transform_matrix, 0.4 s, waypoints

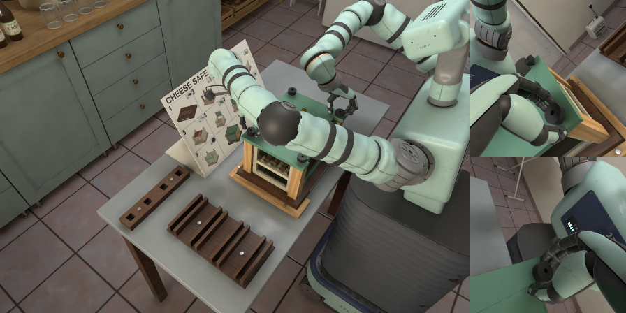R 316 38 211, -1 1 -100, -85 -53 0, 33, tips 12 17 104, 19 62 105, 6 62 105. L 486 265 212, 0 1 -100, 100 4 0, 32, tips 13 -17 104, 20 -63 106, 5 -62 105. Base. Camera 92 860 917, 40 -52 -76, -80 -60 0
right matrix: 0.530 -0.848 -0.006 0.316 -0.848 -0.530 0.005 0.038 -0.008 0.002 -1.000 0.211; gripper: 0.033; thumb: 0.012 0.017 0.104; index: 0.019 0.062 0.105; middle: 0.006 0.062 0.105
left matrix: -0.040 0.999 0.003 0.486 0.999 0.040 0.005 0.265 0.005 0.003 -1.000 0.212; gripper: 0.032; thumb: 0.013 -0.017 0.104; index: 0.020 -0.063 0.106; middle: 0.005 -0.062 0.105
base: 0.000 0.000 0.000

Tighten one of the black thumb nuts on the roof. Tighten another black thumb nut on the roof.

right matrix: 0.995 -0.096 0.000 0.314 -0.096 -0.995 0.000 0.039 0.000 0.000 -1.000 0.211; gripper: 0.034; thumb: 0.013 0.017 0.104
left matrix: -0.813 0.582 0.006 0.485 0.582 0.813 -0.001 0.268 -0.005 0.003 -1.000 0.211; gripper: 0.034; middle: 0.005 -0.063 0.105
